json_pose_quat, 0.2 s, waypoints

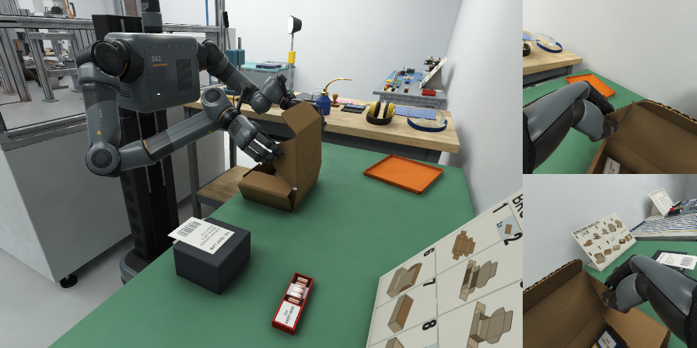R 608 -107 996, 70 44 -56, 54 -84 0, 3, tips 21 41 122, 25 64 127, 6 58 124, -13 56 119. L 623 135 994, 59 -56 -58, -68 -73 0, 2, tips 19 -37 122, 24 -56 125, 6 -55 124, -13 -54 120. Base. Camera 949 -727 1275, -47 76 -44, 84 54 3
{"right": {"position": [0.608, -0.107, 0.996], "rotation": [0.129, -0.849, -0.248, -0.449], "gripper": 0.003, "thumb": [0.021, 0.041, 0.122], "index": [0.025, 0.064, 0.127], "middle": [0.006, 0.058, 0.124], "ring": [-0.013, 0.056, 0.119]}, "left": {"position": [0.623, 0.135, 0.994], "rotation": [0.170, 0.826, -0.327, 0.426], "gripper": 0.002, "thumb": [0.019, -0.037, 0.122], "index": [0.024, -0.056, 0.125], "middle": [0.006, -0.055, 0.124], "ring": [-0.013, -0.054, 0.120]}, "base": [0.000, 0.000, 0.000]}

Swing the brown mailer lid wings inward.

{"right": {"position": [0.611, -0.125, 0.999], "rotation": [0.156, -0.832, -0.301, -0.440], "gripper": 0.006, "thumb": [0.021, 0.040, 0.122], "index": [0.025, 0.066, 0.127], "middle": [0.006, 0.060, 0.123], "ring": [-0.013, 0.058, 0.119]}, "left": {"position": [0.622, 0.149, 0.996], "rotation": [0.180, 0.818, -0.347, 0.422], "thumb": [0.019, -0.037, 0.121], "index": [0.024, -0.057, 0.125], "middle": [0.006, -0.056, 0.124], "ring": [-0.013, -0.056, 0.120]}, "base": [0.000, 0.000, 0.001]}
